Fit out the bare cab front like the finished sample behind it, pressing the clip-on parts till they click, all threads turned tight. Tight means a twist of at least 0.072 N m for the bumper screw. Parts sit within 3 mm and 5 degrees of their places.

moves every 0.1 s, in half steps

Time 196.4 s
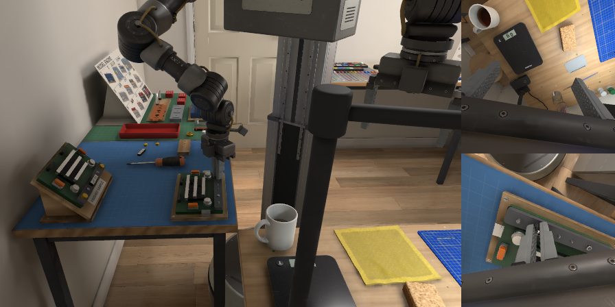C528 R491639470500600500564500423008e438536477 L573560380500600500581500441110e616447388

R495502495
hold
R499502496
R501502496
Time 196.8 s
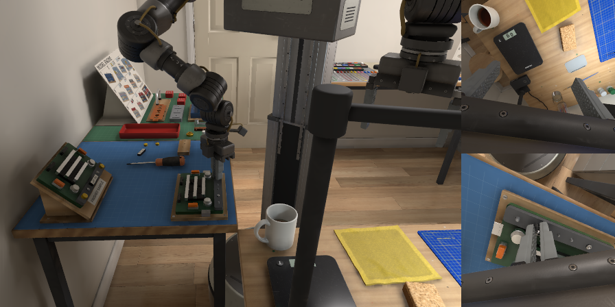C528 R490639469500600500564500423008e438536476 L573560380500600500581500441110e616447388

R503502495
hold
R505502497
R506502500
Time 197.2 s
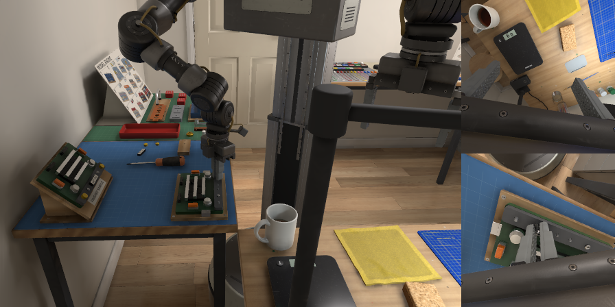C528 R491639469500600500564500423008e439536476 L573560380500600500581500441110e616447388

R506502501
R505502503
R503502505
R500502506
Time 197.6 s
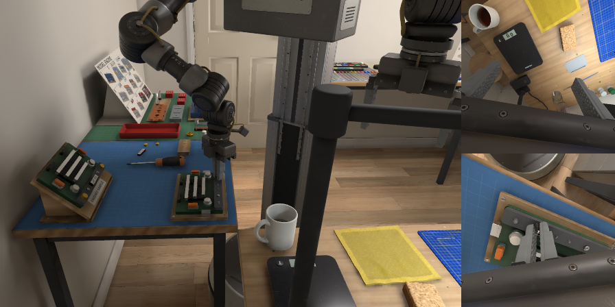C528 R491639469500600500564500423008e439536476 L573560380500600500581500441110e616447388

hold
R499502506
R497502505
R496504501
